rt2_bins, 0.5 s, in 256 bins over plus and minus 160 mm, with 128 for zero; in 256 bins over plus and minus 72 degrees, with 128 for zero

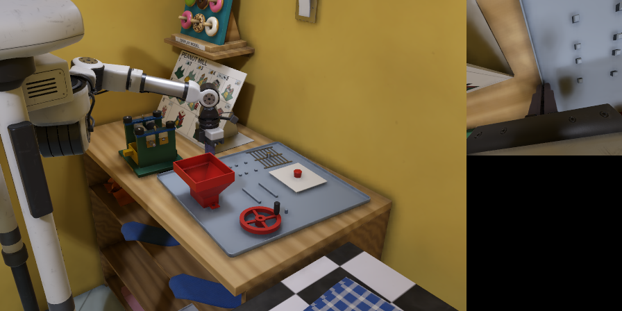R 748 115 18, 0 0 -100, -19 -98 0, 3. Base. Camera -77 -887 693, 61 65 -46, 73 -68 1

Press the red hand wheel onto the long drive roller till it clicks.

0 111 120 128 128 128 131 247 128 128 128
